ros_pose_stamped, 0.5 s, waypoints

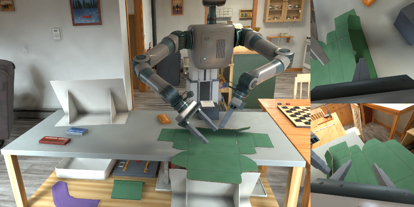R 791 -243 893, 35 64 -68, 67 -68 -29, 84. L 657 -134 868, -5 -44 -90, -88 45 -17, 0. Base. Camera 1792 -594 1401, -94 10 -32, 12 99 -4
right_pose: {position: {x: 0.7909, y: -0.2431, z: 0.8931}, orientation: {x: -0.868, y: -0.295, z: -0.295, w: 0.269}}
right_gripper: {position: 0.0839}
left_pose: {position: {x: 0.6566, y: -0.1338, z: 0.8681}, orientation: {x: 0.494, y: -0.840, z: 0.182, w: 0.134}}
left_gripper: {position: 0.0000}
base: {forward: 0.0000, left: 0.0000, turn_left: 0.000}

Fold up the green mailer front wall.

right_pose: {position: {x: 0.8358, y: -0.2560, z: 0.8955}, orientation: {x: -0.888, y: -0.097, z: -0.319, w: 0.317}}
right_gripper: {position: 0.0961}
left_pose: {position: {x: 0.6560, y: -0.1328, z: 0.8600}, orientation: {x: 0.495, y: -0.840, z: 0.176, w: 0.135}}
